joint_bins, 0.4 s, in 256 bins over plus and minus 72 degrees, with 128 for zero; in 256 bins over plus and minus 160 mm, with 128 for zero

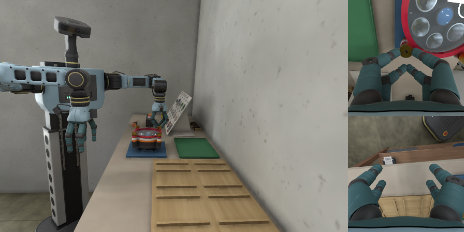R joints 103 41 -100 95 -81 87 102, 501 -163 162, 2 0 -100, -66 75 -1, 87, tips 19 -52 131, 19 52 131, -19 52 131, -19 -52 131. L joints 94 77 -95 120 -90 89 -86, 407 312 121, 0 0 -100, -63 -78 0, 17, tips 19 17 129, 19 -16 130, -19 -3 130, -19 6 130. Torso joints 704. Base. Camera 1146 -446 422, -62 75 -23, 76 65 5

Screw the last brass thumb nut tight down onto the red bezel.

128 128 128 128 128 128 127 200 128 128 128 128 128 128 128 128 128 128 128 128 132 127 124 127 128 127 118 0 128 128 128 128 128 128 128 128 128 128 128 128 129 128 128 128
